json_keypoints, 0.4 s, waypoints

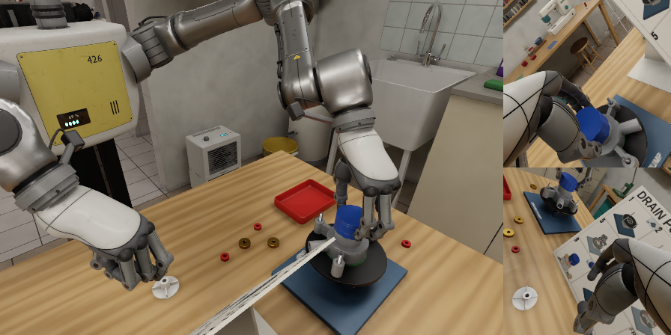R 600 -178 132, 0 0 -100, 90 43 0, 22, tips 15 24 122, 17 77 123, 7 47 80, -11 44 71. L 789 112 145, 0 0 -100, -87 49 0, 47, tips 13 -17 134, 26 -80 135, 7 -81 135, -11 -43 67. Base. Camera 899 -278 477, -55 65 -53, 76 65 0
{"right": {"points": [600.0, -178.2, 252.2, 581.2, -187.2, 132.2, 619.2, -169.0, 132.2], "thumb": [15.3, 23.8, 121.9], "index": [17.3, 77.1, 123.0], "middle": [7.1, 47.3, 80.3], "ring": [-10.5, 43.7, 71.0]}, "left": {"points": [789.5, 111.8, 265.2, 759.7, 128.6, 145.3, 818.4, 95.2, 145.0], "thumb": [13.0, -16.8, 133.8], "index": [25.8, -79.8, 135.4], "middle": [7.0, -81.1, 135.1], "ring": [-10.7, -43.3, 67.2]}, "base": [0.0, 0.0, 0.000]}

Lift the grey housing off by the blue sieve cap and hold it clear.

{"right": {"points": [599.9, -177.9, 252.3, 581.0, -186.7, 132.3, 619.2, -168.9, 132.4], "thumb": [15.9, 23.7, 122.0], "middle": [7.1, 47.3, 80.4], "ring": [-10.5, 43.8, 70.3]}, "left": {"points": [789.5, 112.1, 272.4, 766.1, 125.4, 152.5, 812.1, 99.2, 152.3], "thumb": [15.0, -45.8, 127.8], "index": [23.9, -64.1, 132.4], "middle": [6.0, -65.3, 131.2], "ring": [-10.7, -44.3, 63.2]}, "base": [-0.1, 0.0, 0.000]}
